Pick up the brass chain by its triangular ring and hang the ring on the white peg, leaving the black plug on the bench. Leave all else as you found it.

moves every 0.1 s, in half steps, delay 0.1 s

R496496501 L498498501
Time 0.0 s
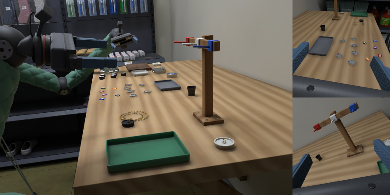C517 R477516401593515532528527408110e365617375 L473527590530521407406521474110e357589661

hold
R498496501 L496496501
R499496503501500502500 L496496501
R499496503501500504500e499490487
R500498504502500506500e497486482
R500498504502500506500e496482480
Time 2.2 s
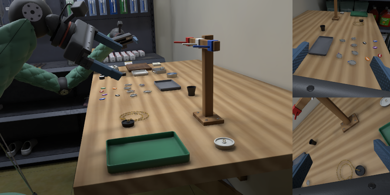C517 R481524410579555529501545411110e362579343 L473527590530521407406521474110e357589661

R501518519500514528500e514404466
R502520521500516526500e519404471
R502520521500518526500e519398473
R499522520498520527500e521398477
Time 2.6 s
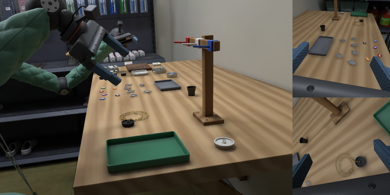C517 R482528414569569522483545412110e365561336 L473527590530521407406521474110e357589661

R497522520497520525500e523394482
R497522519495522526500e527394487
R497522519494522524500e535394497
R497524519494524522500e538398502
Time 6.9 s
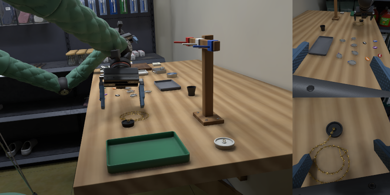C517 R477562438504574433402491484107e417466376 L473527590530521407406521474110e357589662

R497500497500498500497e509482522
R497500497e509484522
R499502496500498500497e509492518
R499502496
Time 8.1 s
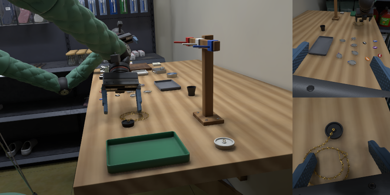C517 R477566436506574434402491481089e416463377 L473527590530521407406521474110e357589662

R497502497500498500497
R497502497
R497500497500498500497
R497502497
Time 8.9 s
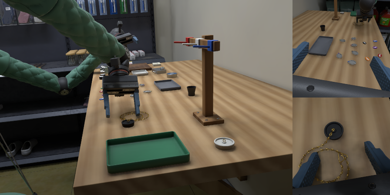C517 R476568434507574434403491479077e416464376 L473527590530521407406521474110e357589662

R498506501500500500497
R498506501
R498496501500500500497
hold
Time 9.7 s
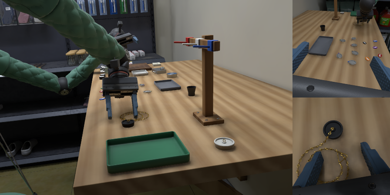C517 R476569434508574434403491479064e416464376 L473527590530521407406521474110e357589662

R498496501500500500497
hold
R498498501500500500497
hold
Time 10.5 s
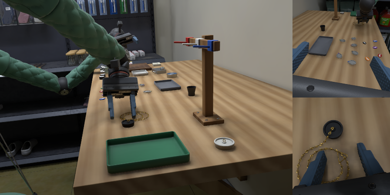C517 R476569434507574434403491479052e416464376 L473527590530521407406521474110e357589662

R497496499500500500497
hold
R496496501500500500497
hold
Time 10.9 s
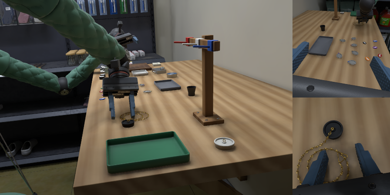C517 R476569434507575434403491479046e416464376 L473527590530521407406521474110e357589662

R498496501500500500497
hold
R498496501499500498497
hold
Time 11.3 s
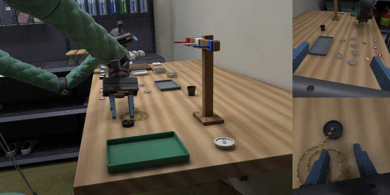C517 R476569434507575434403491479040e416464376 L473527590530521407406521474110e357589662

R496496501500500500497
hold
R498496501500500500497
hold
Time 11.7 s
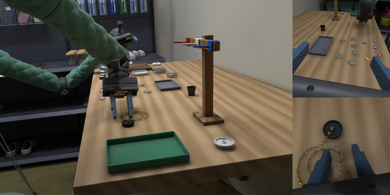C517 R476569434507575434403491479034e416464376 L473527590530521407406521474110e357589662

R498496501500500500497
hold
R498496501500500500497
hold
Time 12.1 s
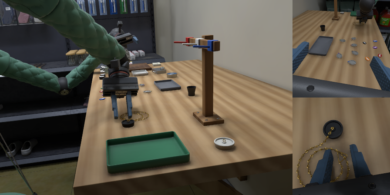C517 R476569434507575434403491479028e416464376 L473527590530521407406521474110e357589662

R498496501500500500497
hold
R496496500499500498497
hold
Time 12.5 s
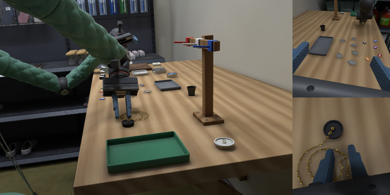C517 R476569435507575434403491479022e416464376 L473527590530521407406521474110e357589662

R498496501500500500497
hold
R498498501500500500497
hold
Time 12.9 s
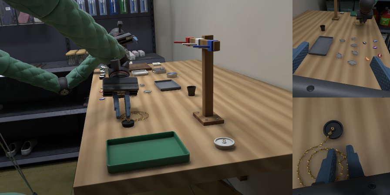C517 R476569434507575434403491479016e416464376 L473527590530521407406521474110e357589662

R496496501500500500497
hold
R498496501
hold
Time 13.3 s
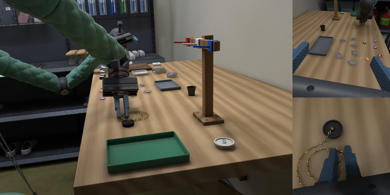C517 R476569435507575434403491479013e416464376 L473527590530521407406521474110e357589662

hold
R498496501500500500517
hold
hold
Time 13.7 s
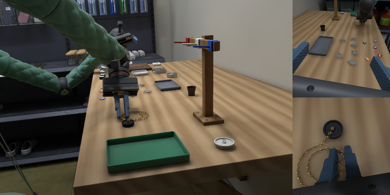C517 R476569435507575434403491479026e416464376 L473527590530521407406521474110e357589662

hold
hold
hold
R496496500499500498500
R493498499500500494500
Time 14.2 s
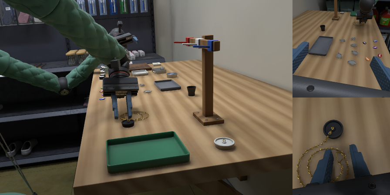C517 R476569435507575434403491479030e416464376 L473527590530521407406521474110e357589662

R492500497500500494500
R495502498
R498496501
R498496501
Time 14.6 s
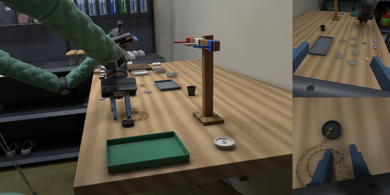C517 R476570434510574434402494479030e415464376 L473527591530521407406521474110e357589662

hold
hold
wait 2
R495496498500504500500
R493498499499508498500
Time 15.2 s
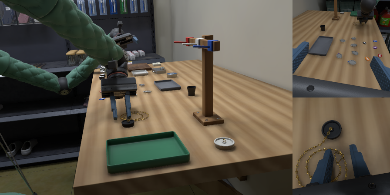C517 R476570434510574434402494479030e416464376 L473527590530521407406521475110e357589662

R494498500499512498500
R494498502500514500500
R494498502501516502500
R494498502500518500500
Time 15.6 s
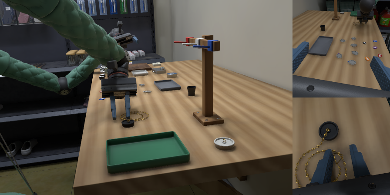C517 R475570434504574433401494488030e417464377 L473527591530521407406521474110e357589662

R494498500500518500500
R494498500500516500500
R496498501500514500500
R496496501500512500500
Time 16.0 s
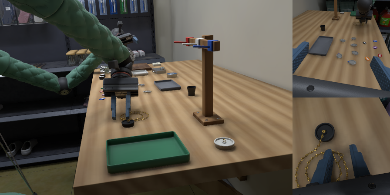C517 R474570434497574433400494499030e418464378 L473527590530521407406521474110e357589662

R502496499
R506494500
hold
R500494500
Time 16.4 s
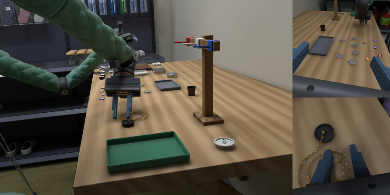C517 R475569434493574433400494504030e419464379 L473527590530521407406521474110e357589662

hold
R498496501
hold
R496498500
R492500497
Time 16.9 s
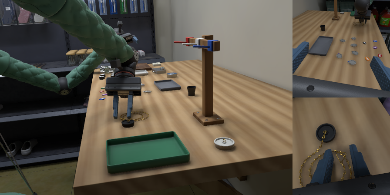C517 R475569434493574433400494504030e419464379 L473527590530521407406521474110e357589662

R490498497
R490496497
hold
R496496500
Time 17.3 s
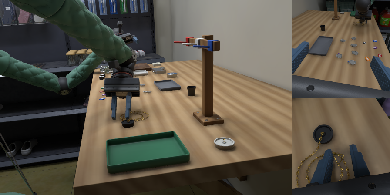C517 R474570434493574433400494504030e418464379 L473527590530521407406521474110e357589662

R496496500
hold
R496496500
hold
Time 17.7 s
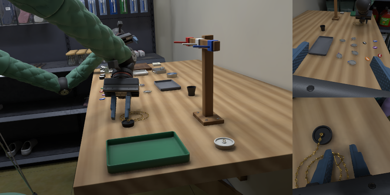C517 R474570434493574433400494504030e418464378 L473527590530521407406521474110e357589662

hold
hold
R501494504
R507494506
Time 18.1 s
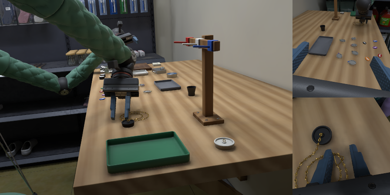C517 R474570433493574433400494504030e418464378 L473527590530521407406521474110e357589662

R507494506
hold
hold
hold
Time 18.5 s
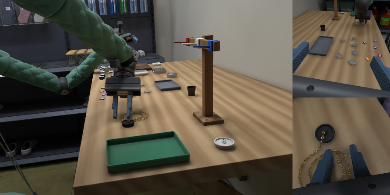C517 R475569434493574433400494504030e418464379 L473527591530521407406521474110e357589662

hold
hold
hold
R498496501504500500500
R498496501511498500500e498518486
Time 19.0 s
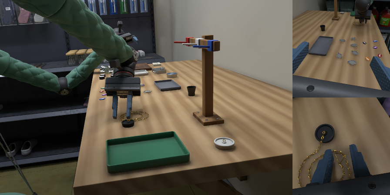C517 R475569434493574433400494504030e418464379 L473527590530521407406521474110e357589662

R498494501517496500500
R498494501522494502500
R499494503527494502500
R498496505530494501500
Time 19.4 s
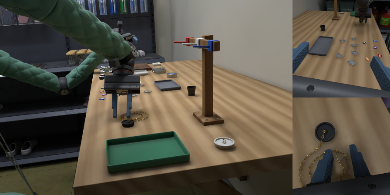C517 R475569434494582444400493500030e414467372 L473527590530521407406521474110e357589662

R497496503532492500500
R497498503533492502500
R500498504533492502500
R500498504533492502500e473550459
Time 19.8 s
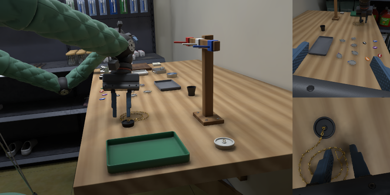C517 R475569435496593464401492493030e406476360 L473527590530521407406521474110e357589662

R498500505530494501500
R498500505526494500500
R500498504524494501500
R499498503522494502500
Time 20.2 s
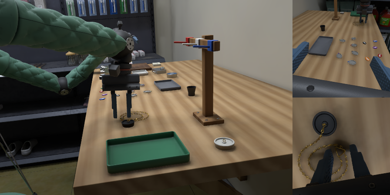C517 R475569436496599484401494486030e399486351 L473527590530521407406521474110e357589662

R499498503518496501500
R497496503515498500500
R497496503511498500500
R496498501508498499500
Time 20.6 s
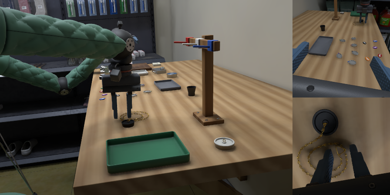C517 R476570437495600497402495483030e394493346 L473527590530521407406521474110e357589662

hold
hold
hold
R498492501493500499500
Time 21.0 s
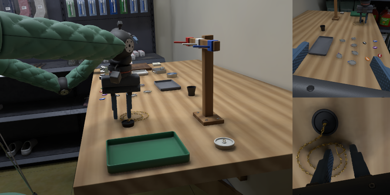C517 R475570437496600499402496482030e393495345 L473527590530521407406521474110e357589662

R500488500488500496500e523476521
R502486499481498495500
R501488497476498494478
R501488497469500493500
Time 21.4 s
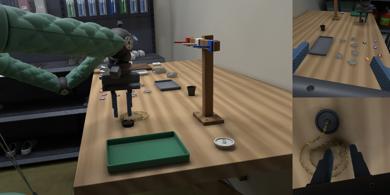C517 R476568436498599489402496482030e395492347 L473527590530521407406521474110e357589662

R501492497465500493500
R501496497462500492500
R503496497462498492500e553446563
R503496497464498491500
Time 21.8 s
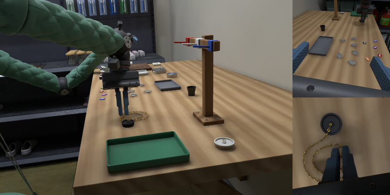C517 R477568436504593465402497483006e402479356 L473527591530521407406521474110e357589662

R501496497467500492500
R499496498471500492500
R500496500474500493500
R500496500479500496500
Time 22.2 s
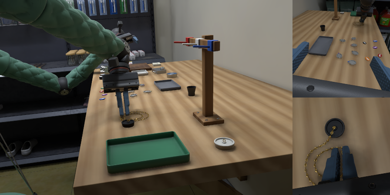C517 R478568435509583445402499483006e410470366 L473527590530521407406521474110e357589662

R499496498483500496500
R499496498488498496500
R499496498490498497500
R498496501493500499500
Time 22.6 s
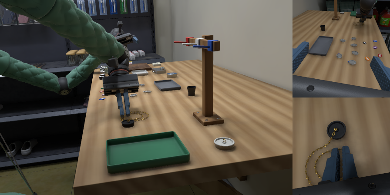C517 R478568435512576436402500482006e414466373 L473527590530521407406521474110e357589662

hold
hold
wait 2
R502500499
R504502500502500499500
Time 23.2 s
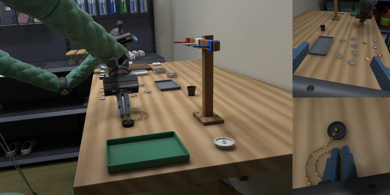C517 R478568435512574434402500482006e416465375 L473527590530521407406521474110e357589662

R503504501
R498504501
R498506501
R498506501
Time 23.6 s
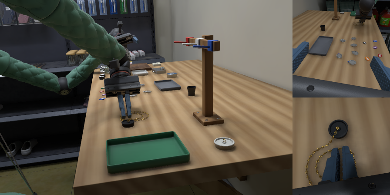C517 R479569435512575435402500482006e416465376 L473527590530521407406521474110e357589662

R498496501
hold
hold
R496496500
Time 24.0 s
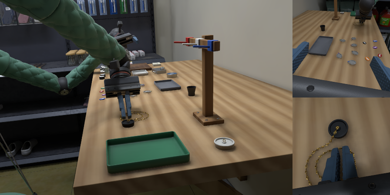C517 R479569435512575434402500482006e416465376 L473527590530521407406521474110e357589661

hold
hold
R501496502
R503496503
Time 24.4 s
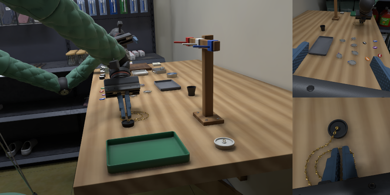C517 R479569435512575435402500482006e416465376 L473527590530521407406521474110e357589662

R506496504
R506496504
R506496504
R505496502
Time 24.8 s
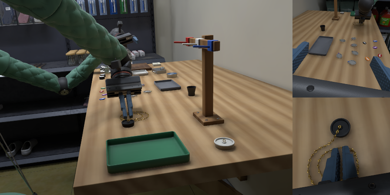C517 R480569435512575435402500482006e417465377 L473527590530521407406521474110e357589662

R503492501
R498488501
R494486500
R492486501500500500538
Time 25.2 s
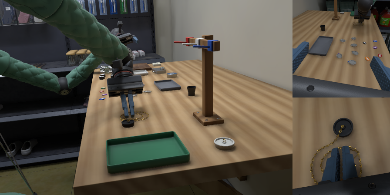C517 R481569435512575435402500482006e417465377 L473527590530521407406521474110e357589662

R494490500
hold
hold
hold
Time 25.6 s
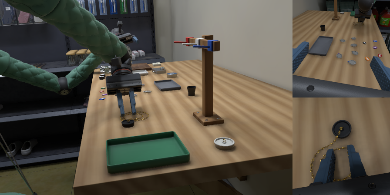C517 R481567435512575435402500482034e416464376 L473527591530521407406521474110e357589662

hold
hold
hold
R490496497
R485498495497502499500
